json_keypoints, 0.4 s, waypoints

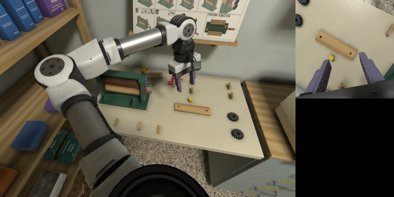R 688 -61 191, -7 -25 -97, -64 75 -14, 55. Base. Head 10 50. Camera 246 14 605, 64 12 -76, 18 -98 0
{"arm": {"points": [696.6, -31.7, 307.2, 711.9, -89.3, 196.5, 664.2, -33.0, 185.7]}, "base": [0.0, 0.0, 0.000], "head": [0.183, 0.868]}

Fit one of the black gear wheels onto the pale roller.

{"arm": {"points": [700.9, -149.6, 220.5, 724.7, -216.9, 117.2, 657.6, -185.7, 108.3]}, "base": [-0.2, 0.0, 0.000], "head": [0.181, 0.868]}
